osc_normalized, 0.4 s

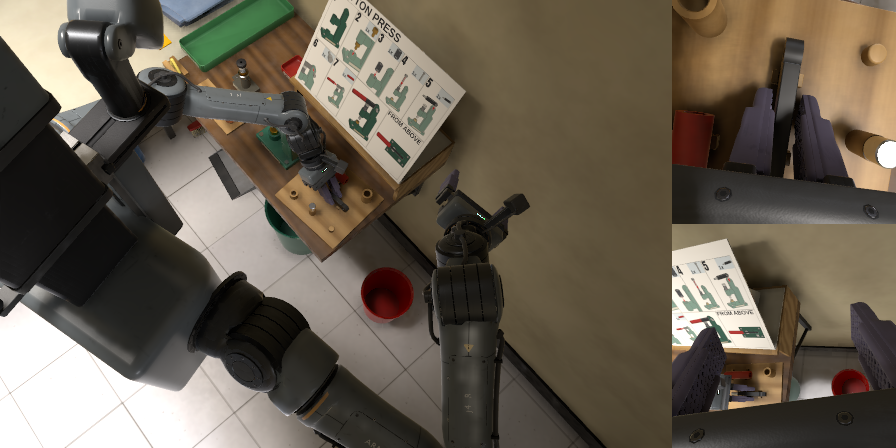R 442 -393 488, 80 13 -59, -4 -96 -26, 94. L 489 -84 34, -11 -48 -87, -98 20 1, 20. Base. Camera -13 -372 1310, 32 17 -93, 54 -84 3

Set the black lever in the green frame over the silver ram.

[0.000, 0.000, 0.000, 0.000, 0.000, 0.000, -1.00, 0.002, 0.000, 0.042, 0.000, 0.000, 0.000, 1.00, 0.000, 0.000, 0.000]
